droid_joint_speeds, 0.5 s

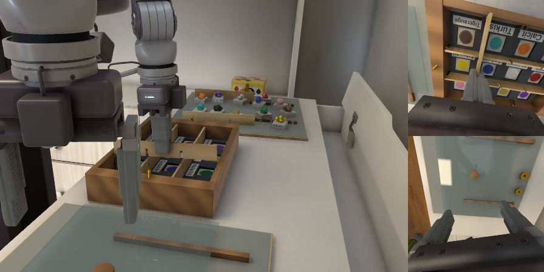R joints 46 41 27 88 0 22 28, 341 -480 171, 0 0 -100, 96 27 0, 94. L joints -53 43 56 58 -7 20 59, 310 -127 83, 5 0 -100, 0 100 0, 3. Torso joints 825. Base. Camera 519 -747 361, -19 91 -37, 98 22 2

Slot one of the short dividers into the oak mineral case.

[0.00, 0.00, 0.00, 0.00, 0.00, 0.00, 0.00, 0.00, 0.03, 0.09, -0.07, -0.04, 0.18, 0.07, -0.20, 1.00, 0.000, 0.000, 0.000, 0.000]
